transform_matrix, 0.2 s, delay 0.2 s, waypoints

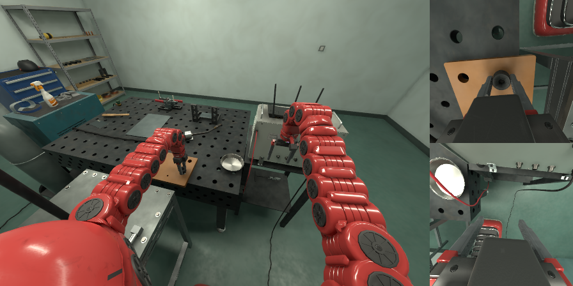R 718 -158 214, 0 0 -100, 0 -100 0, 80. L 650 350 49, 0 0 -100, -100 -1 0, 39. Camera 167 22 741, 73 19 -65, 25 -97 0
right matrix: 1.000 0.000 -0.001 0.718 0.000 -1.000 0.003 -0.158 -0.001 -0.003 -1.000 0.214; gripper: 0.080
left matrix: 0.008 -1.000 0.003 0.650 -1.000 -0.008 -0.002 0.350 0.002 -0.003 -1.000 0.049; gripper: 0.039

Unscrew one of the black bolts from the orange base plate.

right matrix: 1.000 0.000 0.002 0.717 0.000 -1.000 0.003 -0.158 0.002 -0.003 -1.000 0.215
left matrix: 0.621 -0.784 0.003 0.650 -0.784 -0.621 0.000 0.351 0.002 -0.002 -1.000 0.049; gripper: 0.030
